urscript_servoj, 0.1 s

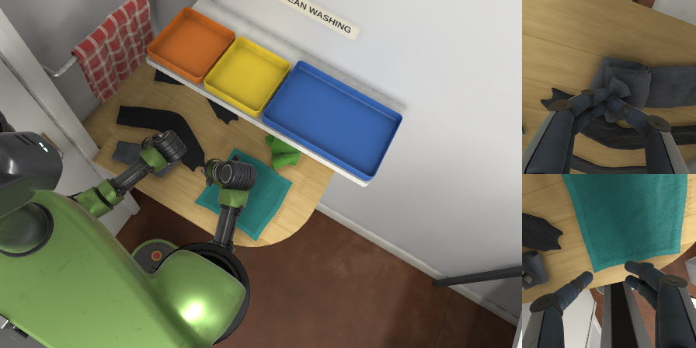R joints -18 -6 122 35 -94 128, 401 -48 149, 0 0 -100, -17 -99 0, 45, tips 0 -31 146, 12 30 147, -12 30 147. L joints -19 -8 109 -41 -111 -69, 408 188 56, 13 2 -99, -18 98 0, 0, tips 0 8 142, 12 -9 145, -12 -10 145. Torso joints 687. Base. Camera 67 -257 1284, 36 9 -93, 50 -86 11
servoj([-0.3223, -0.0973, 2.1339, 0.6063, -1.6419, 2.2306]) # right
rq_move(165) # right
set_thumb([0.000, -0.031, 0.146]) # right
set_index([0.012, 0.030, 0.147]) # right
set_middle([-0.012, 0.030, 0.147]) # right
servoj([-0.3346, -0.1420, 1.8962, -0.7139, -1.9402, -1.2098]) # left
rq_move(255) # left
set_thumb([0.000, 0.008, 0.142]) # left
set_index([0.012, -0.009, 0.145]) # left
set_middle([-0.012, -0.010, 0.145]) # left
set_torso([0.687])
set_base([0.000, 0.000, 0.0000])

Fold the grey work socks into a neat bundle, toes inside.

rq_move(164) # right
set_thumb([0.000, -0.032, 0.146]) # right
set_middle([-0.012, 0.031, 0.147]) # right
servoj([-0.3546, -0.1302, 1.8863, -0.7114, -1.9538, -1.1949]) # left
rq_move(207) # left
set_thumb([0.000, 0.023, 0.146]) # left
set_index([0.012, -0.021, 0.147]) # left
set_middle([-0.012, -0.021, 0.146]) # left
set_base([0.000, 0.000, 0.0001])
